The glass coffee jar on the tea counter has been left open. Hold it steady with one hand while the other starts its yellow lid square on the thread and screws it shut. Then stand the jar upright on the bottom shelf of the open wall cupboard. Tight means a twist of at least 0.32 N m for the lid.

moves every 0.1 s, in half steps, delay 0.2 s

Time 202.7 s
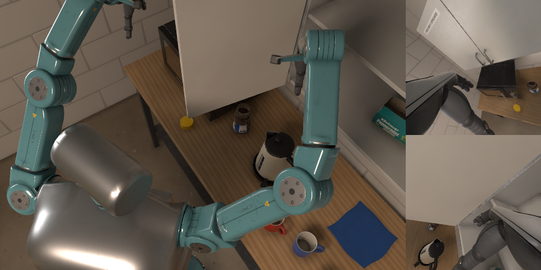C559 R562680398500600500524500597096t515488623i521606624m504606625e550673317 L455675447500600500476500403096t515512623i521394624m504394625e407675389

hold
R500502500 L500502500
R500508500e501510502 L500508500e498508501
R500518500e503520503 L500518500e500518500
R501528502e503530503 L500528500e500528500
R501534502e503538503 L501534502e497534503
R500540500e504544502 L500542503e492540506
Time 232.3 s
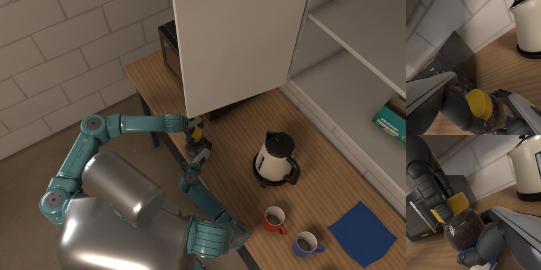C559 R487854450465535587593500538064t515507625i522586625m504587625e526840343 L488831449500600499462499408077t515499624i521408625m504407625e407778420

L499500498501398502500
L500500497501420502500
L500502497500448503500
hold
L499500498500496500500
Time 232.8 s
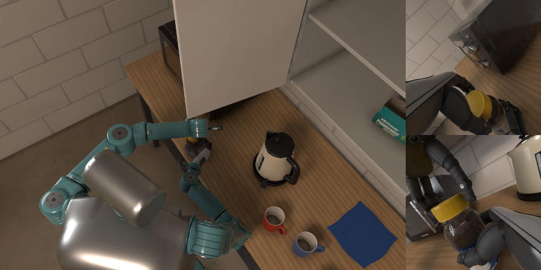C559 R487854450465535587593500538064t515507625i522586625m504587625e526840343 L488831449500600500548500412077t515499624i521408625m504407625e430778408

hold
L500500500500500500500t500494500i500506500m500506500
Lt500488500i500511500m500511500
Lt500488500i500512500m500512500
Lt500489500i501512500m500512500
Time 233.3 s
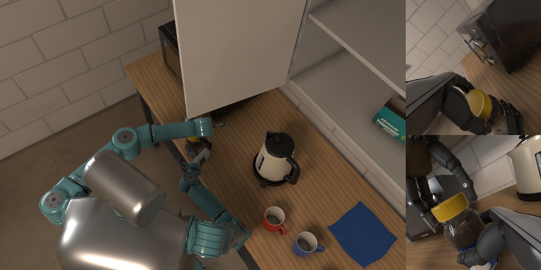C559 R487854450465535587593500538064t515507625i522586625m504587625e526840343 L488831449500600500552500415070t515496624i521411625m504411625e431778407

Lt500495500i500503500m500501500
Lt501482499i500509499m500503499
L502500499t502470495i499516497m501507498
Lt502467494i499520497m501510498
L500500500500508500500t502467494i499522497m501512498
L500500500500524500500i499523497
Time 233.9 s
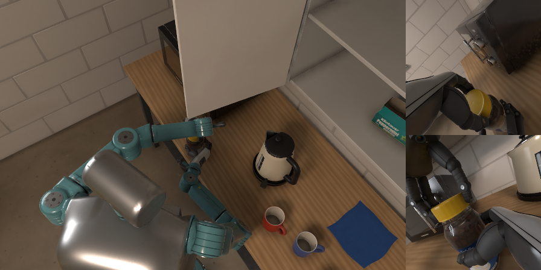C559 R487854450465535587593500538064t515507625i522586625m504587625e526840343 L488831449500600499552500415058t515490624i521417625m504417625e431778407

L500500500500542500500
L500500500500560500500t502467493
L500500500500572500500
L498500501500576500500
L498500501499576498500
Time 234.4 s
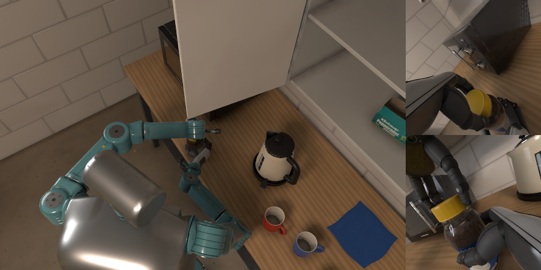C559 R487854450465535587593500537064t515507625i522586625m504587625e526840343 L488831449500600500512500401057t516490625i521417625m504417625e418777415

L500500500499576498500
L500500500500576500500
L498500501500576500500
L498500501499576498500
L498500501499576498500
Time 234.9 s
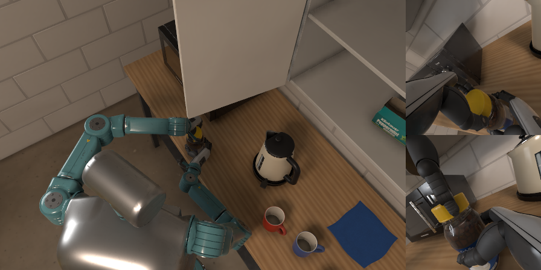C559 R487854450465535587593500537064t515507625i522586625m504587625e526840343 L488831449499600500445499416057t516490624i521417625m504417625e402776422

L500500503500568497500
L500500503500552497500
Rt502534494i499478498m500488498 L501498502500534500500t500483498i500511499m500506499
Lt499500500i500500501m500500501
Lt500501500i500499500m500499500
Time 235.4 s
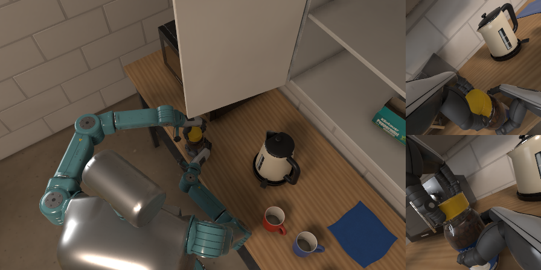C559 R487854450465535587593500537064t515507625i521586625m504587625e526840343 L488831449500600500410500456058t517490624i521417625m504417625e395778423

Lt500501500i500498500m500498500
Lt500501500m500498500
Lt499502500i500497500m500497500
Lt499508500i500492500m500492500
Lt498509500
Lt499505500i500496500
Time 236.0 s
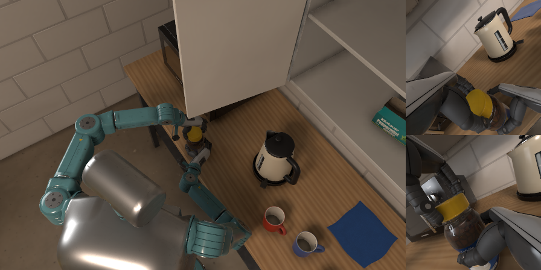C559 R487854450465535587593500538064t515507624i521586626m504587625e526840343 L488831449500600500410500457068t517496625i521412626m504412626e395778423

Lt499500500
L500502500500488500500
L500502500500466500500
L500500500500438500500t500499500e516504497
L502498499500410500500
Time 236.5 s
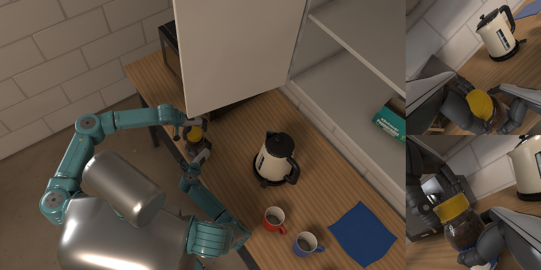C559 R487854450465535587593500538064t515508624i521586626m504587625e526840343 L488831449500600500415500447077t515500625i521408626m504407626e396777423

L502500499500392500500t500499500
L503498500501386502500
L501498502501384502500
L501498502501384502500e607510451
L502500499501398502500
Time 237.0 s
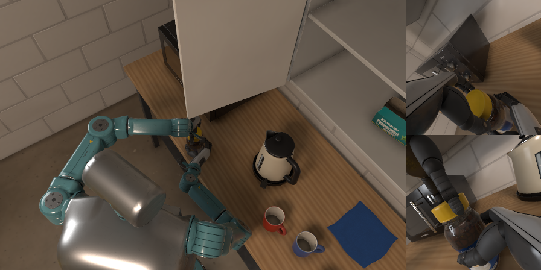C559 R487854450465535587593500538064t515507624i521586626m504587625e526840343 L488831449500600499493499400076t515499625i521408626m504407626e413777418

L500502497501420502500
L499500498501448502500
hold
hold
L500500500500500500500
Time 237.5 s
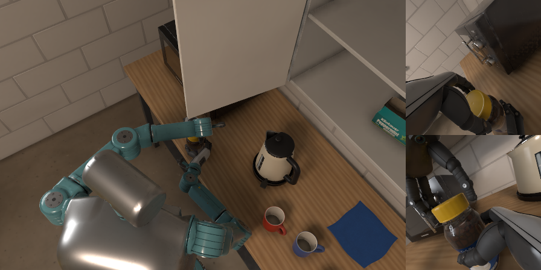C559 R487854450465534587593500538064t515507624i521586626m504587625e526840343 L488831449500600500552500415076t515499625i521408626m504407626e431779407

Lt500495500i500503500m500505500
L502500499t500490500i500509500m500511500
Lt500489500i500510500m500512500
Lt500490500i500510500m500512500
Lt500502500m500500499
Lt500490500i500504500m500503499
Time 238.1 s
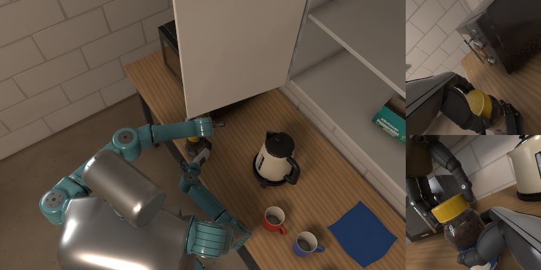C559 R487854450465535587593500538064t515507624i521586626m504587625e526840343 L488831449500600500552500415060t515491625i521416626m504416626e431779407

Lt501476497i500511499m501507498
Lt502466494i499517497m501511498
L500500500500506500500t502469494i499518497
L500500500500518500500t502467493i499520496m500514497
L498500501500536500500t501468493
L498500501500550500500
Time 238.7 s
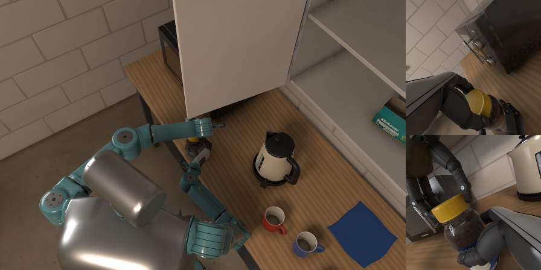C559 R487854450465534587593500538064t515507624i521586626m504587625e526840343 L488831449500600500547500412057t516489625i521417625m504417625e429779409

L498500501500558500500
L500500500500562500500
L500498500500564500500
L498498501500564500500
L498498501500562500500e443504521
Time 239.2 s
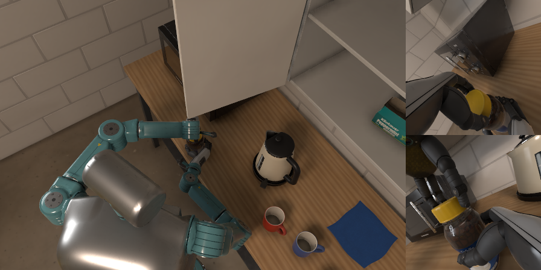C559 R487854450465534587593500537064t515507624i521586626m504587625e526840343 L488831449500600500497500400057t517490624i521418625m503418625e414777417

L498500501500562500500
L498500501502562499500
L498498501500564497500
L500498503499564498500t498467493i500520497m501513498
L500500503500564500500
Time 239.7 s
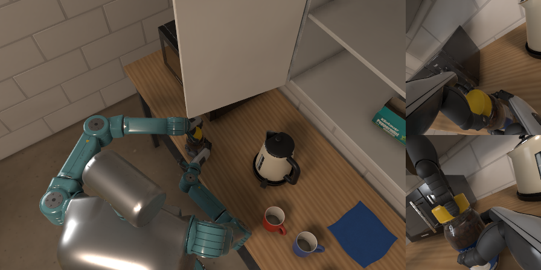C559 R487854450465535587593500537064t515507624i521586626m504587625e526840343 L488831449500600500443500418056t519489624i521418625m503418625e401778422

L501498502502556499500
L500498500500544497500t493467493
L500498500500530497500
Lt490467493
L500498500500508500500
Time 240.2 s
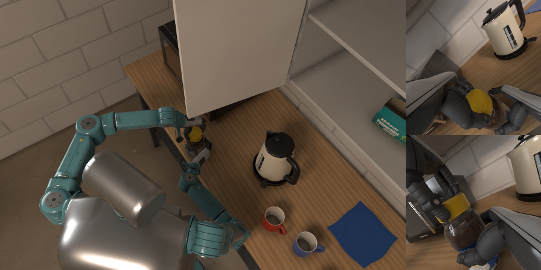C559 R488854450466535588593499536064t516507625i521585626m504587625e525840343 L488831449500600500414500448056t522489624i520418625m503419625e395779423

Lt489467493m502512498
hold
Lt488467493
hold
Lt488467492
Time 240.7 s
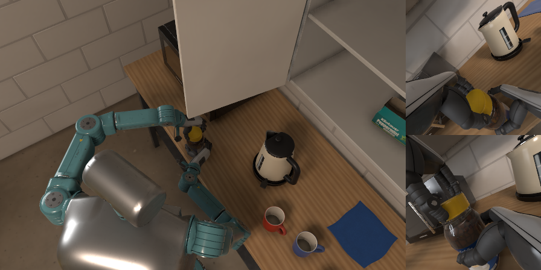C559 R488854450467535588593499536064t516507625i521585626m504587625e525840343 L488831449500600500414499450056t521489624i520418625m503418625e396779423

hold
Lt488467492
hold
hold
Lt495484498i501510499m501507499
Lt501500500i500501500m500501500
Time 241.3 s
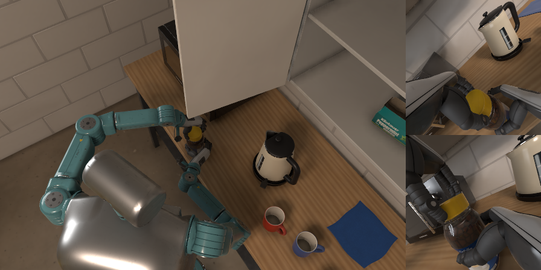C559 R487854450467535588593499536064t516507625i521585626m504586625e525840343 L488831449500600500414499450056t518489624i521418625m503418626e396779423

Lt500501500i500499500m500499500
Lt499501500i500498500m500498500
Lt498501500i500498500m500497500
Lt498502500i500497500m500497500
L500500500500500500500t496507500i500492500m500492500
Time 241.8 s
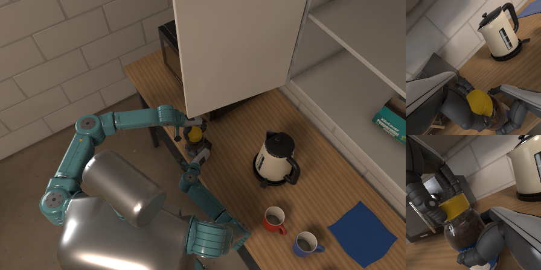C559 R487854450465535587593500537064t515507625i521585626m504587625e525840343 L488831449500600500413500451062t520493624i521415625m503416626e395779423

Lt495511499i500490500m501490499
Lt496508499i500493500
Lt498503500
Lt500499500m500499500
Rt501533494m501488499
